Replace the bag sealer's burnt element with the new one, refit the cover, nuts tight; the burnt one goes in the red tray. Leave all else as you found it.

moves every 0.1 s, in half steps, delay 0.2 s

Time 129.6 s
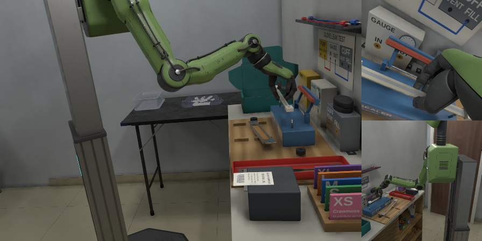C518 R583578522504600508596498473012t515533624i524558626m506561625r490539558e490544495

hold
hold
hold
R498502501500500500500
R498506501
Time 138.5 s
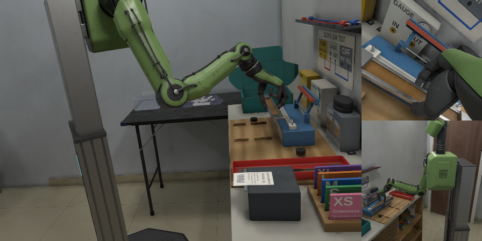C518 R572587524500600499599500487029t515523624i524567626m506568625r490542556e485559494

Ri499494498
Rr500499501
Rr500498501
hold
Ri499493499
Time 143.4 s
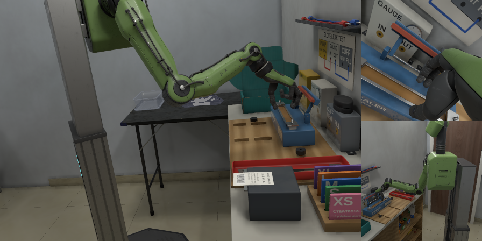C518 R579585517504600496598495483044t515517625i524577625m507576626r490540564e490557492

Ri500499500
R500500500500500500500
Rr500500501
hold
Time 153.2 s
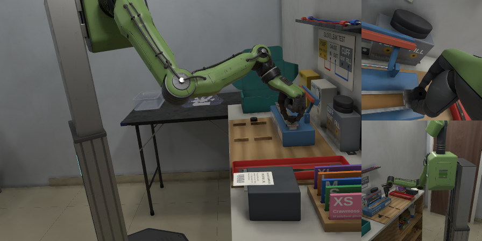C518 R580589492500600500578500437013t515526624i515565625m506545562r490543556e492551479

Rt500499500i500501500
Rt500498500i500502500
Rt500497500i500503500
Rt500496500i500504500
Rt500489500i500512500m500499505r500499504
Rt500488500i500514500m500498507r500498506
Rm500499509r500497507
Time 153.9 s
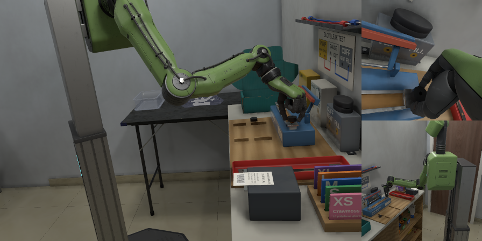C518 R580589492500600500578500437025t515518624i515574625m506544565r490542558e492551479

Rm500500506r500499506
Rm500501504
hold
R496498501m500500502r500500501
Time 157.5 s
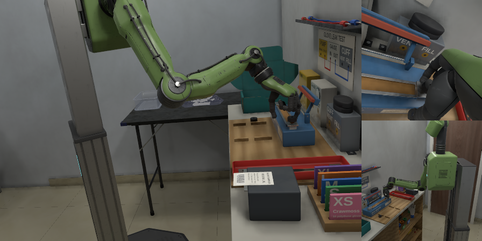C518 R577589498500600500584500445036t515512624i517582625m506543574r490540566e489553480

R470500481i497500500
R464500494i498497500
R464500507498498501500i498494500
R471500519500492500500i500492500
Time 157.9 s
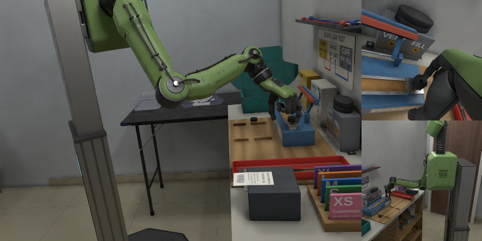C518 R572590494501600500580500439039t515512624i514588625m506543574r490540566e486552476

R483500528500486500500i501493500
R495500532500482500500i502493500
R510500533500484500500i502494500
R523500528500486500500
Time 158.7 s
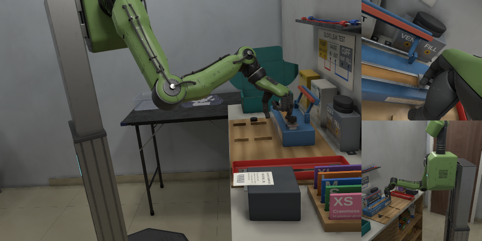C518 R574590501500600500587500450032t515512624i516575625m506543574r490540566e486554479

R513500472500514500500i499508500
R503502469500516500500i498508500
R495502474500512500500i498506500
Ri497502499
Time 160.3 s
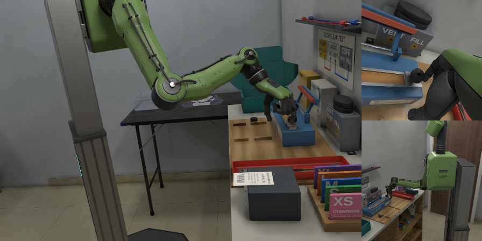C518 R569590495501600500581499441037t515511624i514584625m506543574r490540566e483553475

R508500531500484500500
R521500526500486500500
R529502515i501502500
R531502503i500505500
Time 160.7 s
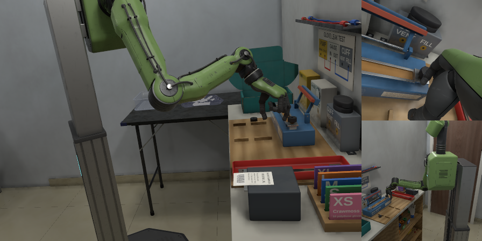C518 R570590501501600500587500451033t515512624i516575625m506543574r490540566e483554477

R529502493500504500500i500507500
R525502482500508500500i499507500
R518502474500512500500i499508500
R505500468500516500500i498508500
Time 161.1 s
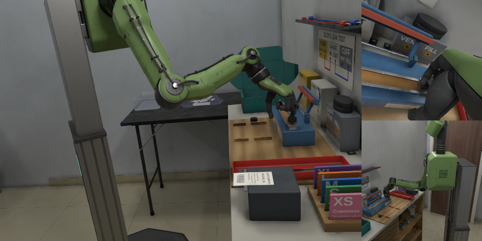C518 R576590499501600500585500448034t515512624i517578625m506543574r490540566e487554480

R491500469500516500500
R478500474500514500500
R471500485498510501500i498499500
R467498497498504501500i499497500
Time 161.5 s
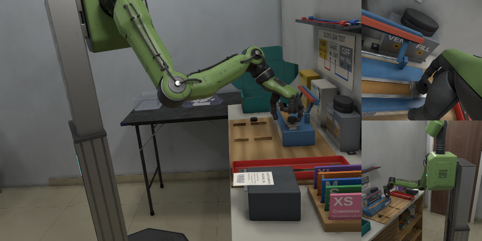C518 R575590495501600500580500441038t515512624i515587625m506543574r490540566e487552477

R469500509500496500500
R475500518500490500500i501496500
R484500525500486500500i502495501
R494500530500484500500i502495501
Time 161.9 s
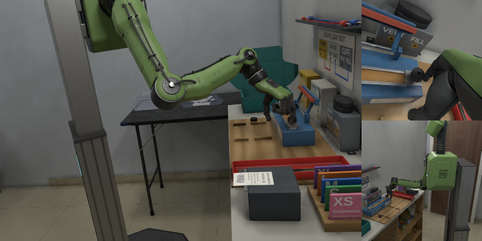C518 R569590495500600500581500442038t515511624i513586625m506543574r490540566e483553475

R508500531500484500500i503494501
R521500528500486500500
R533502520
R536504506i501503500
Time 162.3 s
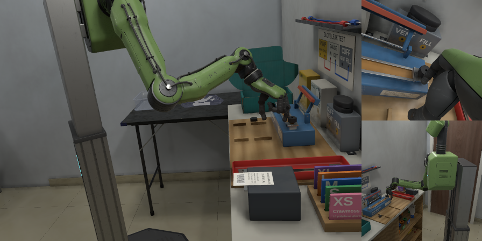C518 R569590500500600500586500450034t515511624i515577626m506543574r490540566e483554477

R533502492500502500500i501505500
R525500482500508500500i500506500
R518500474500514500500i499507500
R506502470500516500500i498507499
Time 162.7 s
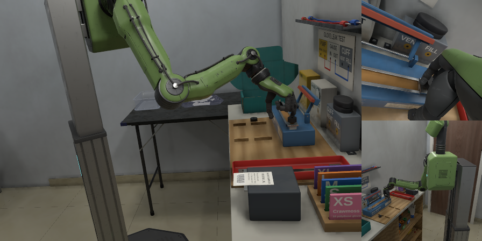C518 R576590499500600500586500448034t515512624i517578626m506543574r490540566e487554480

R493502469500516500500
R479500474500514500500
R470498483i498499500
R466498496i498497500
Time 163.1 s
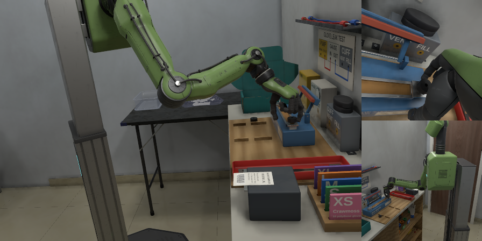C518 R575590495500600500581500441038t515512624i516587625m506543574r490540566e488552478

R469500507500498500500i499495500
R473500519500490500500i500495500
R482500526500486500500i501495501
R494500530500484500500i502494501
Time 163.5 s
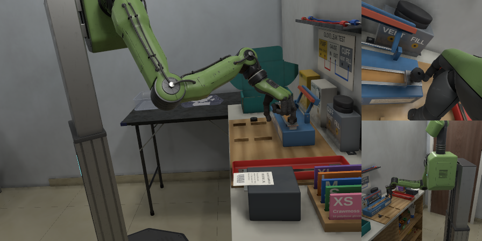C518 R569590495501600500581499442038t515511624i513586625m506543574r490540566e483553475

R509500531500484500500i503494501
R523500528500486500500
R533502520
R536504506i501504500
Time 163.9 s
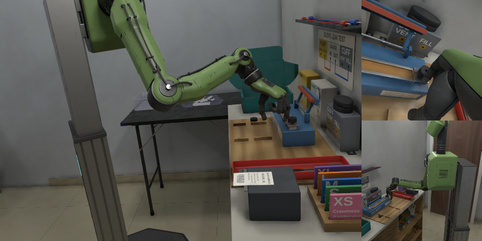C518 R569590500501600500587499450033t515511624i515576625m506543574r490540566e483554477

R534504494500502500500i501506500
R527502481500508500500i500507500
R518502474500512500500i499508500
R506502470500516500500i499508500
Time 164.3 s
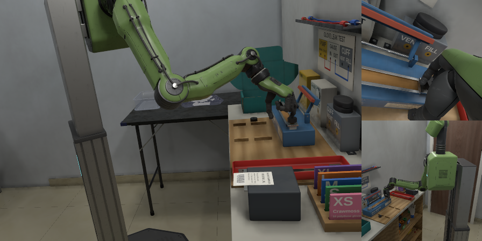C518 R575590500501600500586499449033t515512624i517577625m506543574r490540566e487554480

R498500471499514503500i498507500
R494500479
R497498493500504500500i497499499
Ri499497500
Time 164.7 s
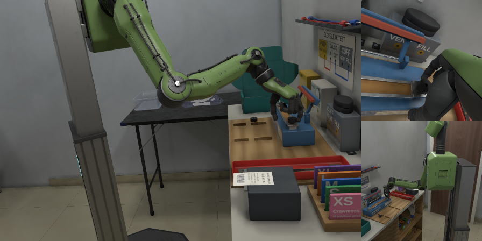C518 R576590495500600500582500442038t515512624i516586625m506543574r490540566e488552478

Ri500496500
R497500497
R486500492500504500500i501495500
R474500493500506500500i500495500
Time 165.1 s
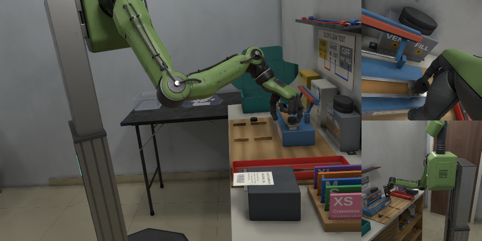C518 R576590495500600500581500442038t515511624i515585625m506543574r490540566e488552478

R466500500500502500500
R465500509500496500500i500493500
R471500519500490500500i501492500
R483498528500486500500i502492500
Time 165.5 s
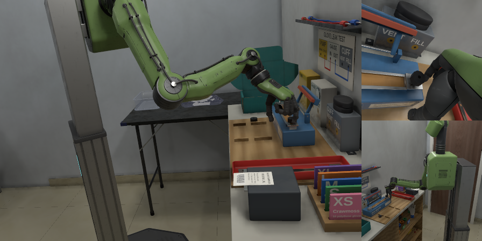C518 R570590494501600500580500441038t515511624i514586625m506543574r490540566e484552475

R496498534500484500500i502493500
R508500533500484500500
R521502526500486500500
R529502515i500503500
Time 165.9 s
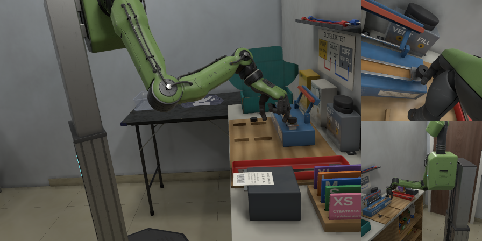C518 R569590500501600500586499450033t515511624i516576625m506543574r490540566e482554476

R531502503i500505500
R531500493500504500500i499507500
R525500482500508500500i499508500
R518500474500512500500
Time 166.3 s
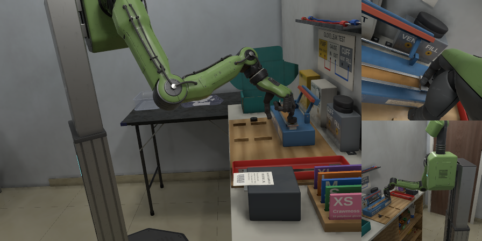C518 R574590501500600500587500451033t515512624i516576625m506543574r490540566e486554480

R505502468500516500500i498508500
R492500467500516500500i498508500
R478502470498514501500i497508500
R487500477500510500500i498502500
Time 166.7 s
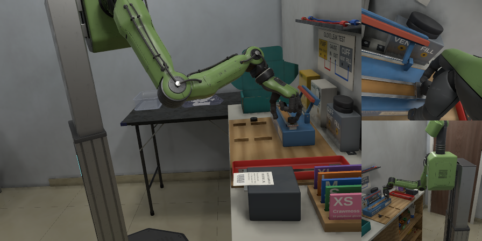C518 R577590496501600500582500443038t515512624i516585625m506543574r490540566e488553479

R520498486500506500500i499499500
R540498493i500495500
R531500497i501495500
R510500498
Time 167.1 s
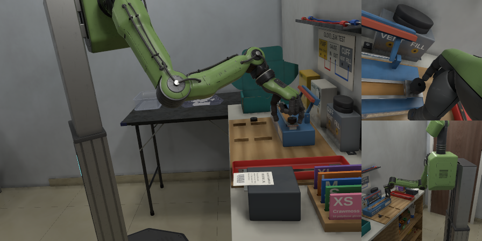C518 R579590493501600500580500439038t515511624i514586625m506543574r490540566e490551478

hold
Ri500499500
hold
Rt500503500i500497500
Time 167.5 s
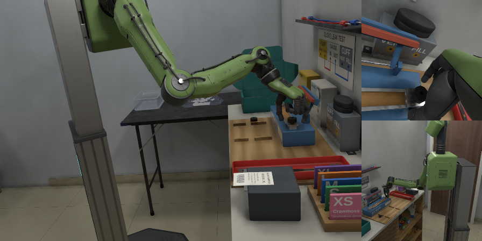C518 R580590492501600500580500439036t515511624i515582625m506543574r490540566e491551479

Rt500505500i500495500
Ri500495500
Rt500504500i500495500
Rt500503500i500495500
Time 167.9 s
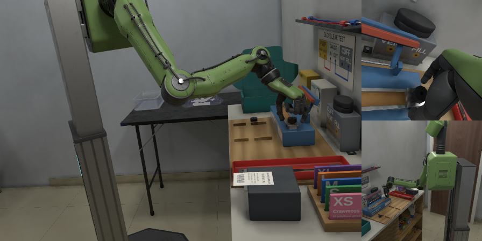C518 R580590493501600500580500439030t515515624i515578625m506543574r490540566e491551479

Rt500503500i500495500
Rt500504500i500496500
Rt500504500i500496500
Rt500504500i500496500
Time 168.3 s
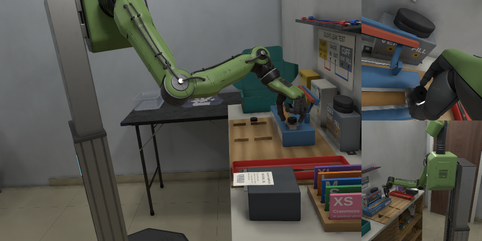C518 R580590493501600500580500439024t515519624i515572625m506543574r490540566e491551479

Rt500504500i500496500
Rt500504500i500496500
Rt500504500i500496500
Rt500504500i499500500
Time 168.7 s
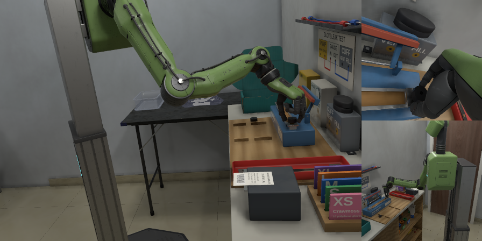C518 R580590493501600500580500439017t515524624i515568625m506543574r490540566e491551479

Rt500504500i500501500
Rt499500500i500498500
Rt500504499i501493499m500500499r500500499
Rm500500497r500500497
Ri500495499
Rt500504499i500494499m500500497r500500497
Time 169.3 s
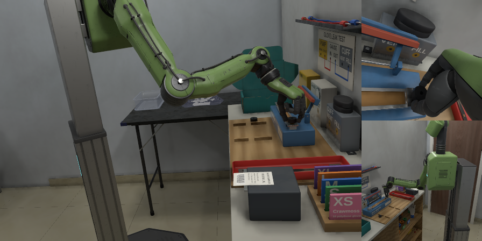C518 R580590493501600500580499439013t515527624i515567626m506543574r490540565e491551479

Rm500500497r500500497
Rt500505499i501494499m500500497r500501498
Rm500500497r500501498
hold
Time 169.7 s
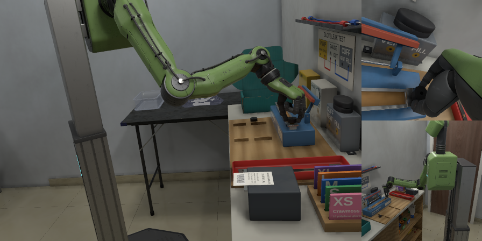C518 R580590493501600500580499439013t515527624i515567626m507543570r490540561e491551479

hold
Rm500501499
Rt500506499i501493498r500501499
hold
Rm500500499
Rr500500499
hold
Rm500500499
Rt500507498i501492498
Rr500500499
Rm500500499
hold
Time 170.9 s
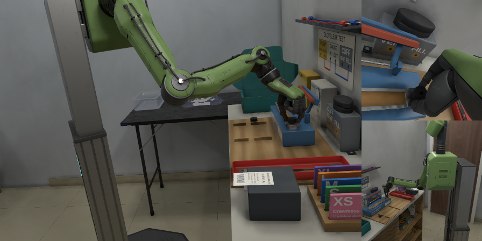C518 R580590493501600500580500439013t516527624i515567625m507544565r490542558e491551479

Rt501510498i502490498m500500501r500500501
Rt500501499i500500499m500500502r500500502
Rt500495500i500505500m500500503r500499503
Rt496495500i503504500m500500503
Rt490498500i510501500m500500503r500500502
Rt485504500i515496500r500500502
Rt485508500i514493500m500500502
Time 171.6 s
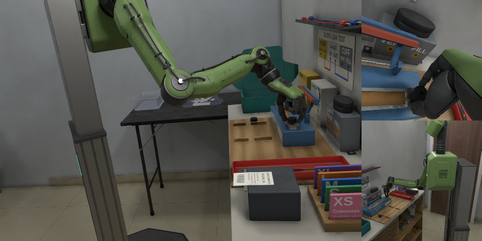C518 R580590493501600500580500439019t512523624i519570625m507544568r490541561e491551479

Rt492509500i507492500
Rt501510500i499490499r500500501
Rt508512499i494488497m500500501
Rt509511499i494489497r500500501
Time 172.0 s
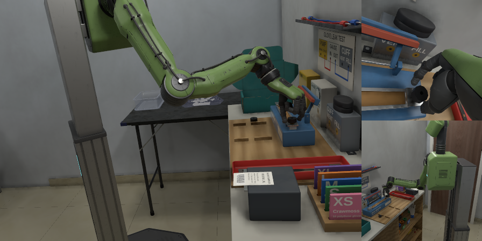C518 R580590493501600500580500439005t499532624i532561625m507544570r490541562e491551479

Rt510507500i495493498m500500501
Rt510506499i495494498r500500501
Rt511506498i494494497
Rt512506498i493494497m500500501
Rt512507498i492494497
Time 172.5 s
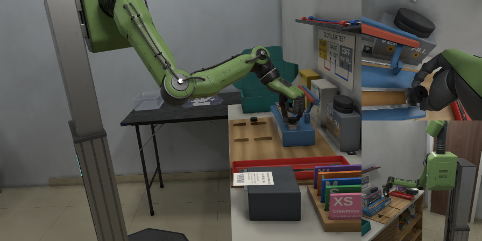C518 R580590493501600500580499440004t502533624i528560625m507544571r490541564e491551479

Rt513508497i492494497
Rt513509497i493492497
Rt512510497
Ri498491498
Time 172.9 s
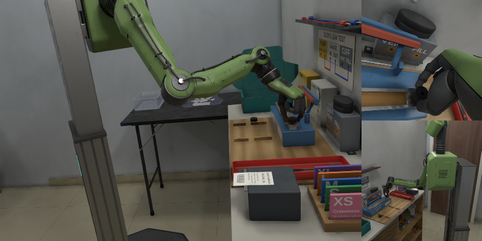C518 R580590493501600500580499440010t508529624i520564625m507544572r490541564e491551479

Rt507497500i497504500
Rt506494500i497506500
Rt503495500i499506500
Rt493497500i506502500
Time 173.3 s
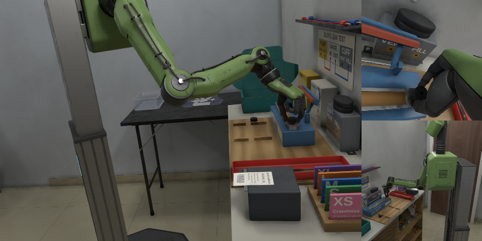C518 R580590493501600500580499440014t515527624i515567625m507544572r490541564e491551479

Rt485502500i513498500
Rt482507500i516493500
Rt488509500i512492500
Rt497510500i503491499
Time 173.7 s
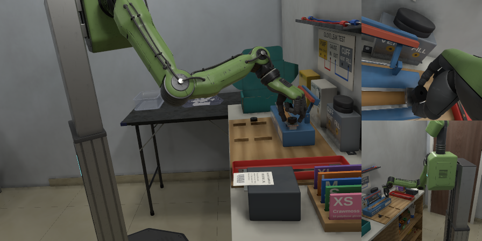C518 R580590493501600500580500439016t503525624i527568626m507544572r490541564e491551479

Rt506511499i496489498
Rt509512499i493488497
Rt510506500i495493498
Ri495494498
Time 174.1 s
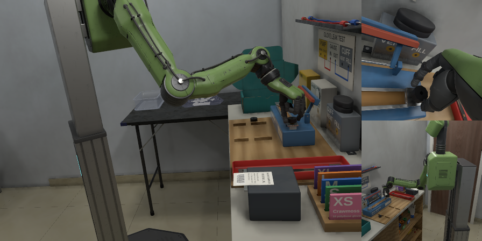C518 R580590492501600500580500439002t500535624i530559625m507544572r490541564e491551479

Rt511505499i495494498
Rt512505498i494495497
Rt514506498i493495497
Rt515506498i492494497
